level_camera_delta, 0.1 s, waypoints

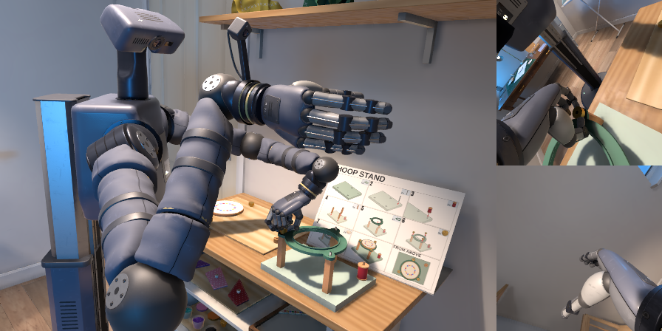R 152 45 481, 100 0 -3, -3 7 -100, 96, tips 15 -12 123, 21 106 124, 4 106 125, -13 107 122, -28 104 102. L 120 471 996, -1 100 0, 98 1 18, 10, tips 18 -30 106, 18 -63 108, 7 -45 63, -10 -43 56, -22 -42 51. Base. Camera 600, 1 26 96, 100 -4 0

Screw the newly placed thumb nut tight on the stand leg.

R500500500 L500500500500499500490t500499499i501503499m500501501r500500500l500500500 B500500500
